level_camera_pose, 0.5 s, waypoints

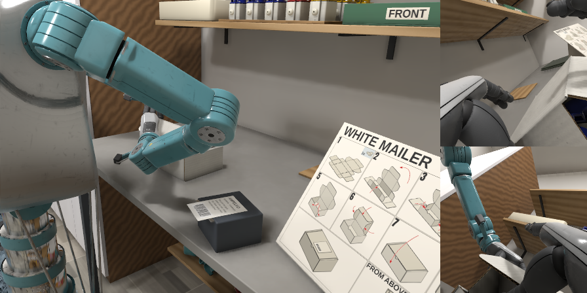R -208 333 1093, -3 44 90, -1 -90 44, 96, tips 12 -2 124, 26 141 101, 4 151 104. L -144 351 1207, 38 82 -43, -87 47 12, 96, tips 16 8 123, 21 -106 124, 4 -106 125. Base. Camera 1269, 1 33 94, 100 -2 0
R448583523497544590499410544096t500500500i500500500m500500500 L464588552538582457413547512096t500500500i500500500m500500500 B500500500

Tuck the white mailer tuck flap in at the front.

R449580524497542591499409542096t500495499i500503496 Lt499498500i500501500
